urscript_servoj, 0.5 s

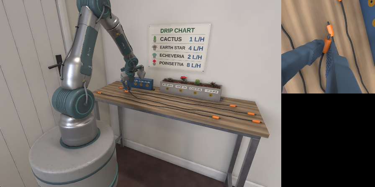R joints -2 20 120 41 28 86, 547 90 52, 28 31 -91, 86 -50 10, 10. Torso joints 29. Base. Camera -310 -525 432, 80 48 -37, 51 -86 -1
servoj([-0.0306, 0.3502, 2.1016, 0.7070, 0.4816, 1.5052])
rq_move(226)
set_torso([0.029])
set_base([0.000, 0.000, 0.0000])

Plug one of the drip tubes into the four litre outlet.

servoj([0.0481, 0.4276, 1.9951, 0.8059, 0.6018, 1.7169])
rq_move(255)
set_base([0.000, 0.000, 0.0001])
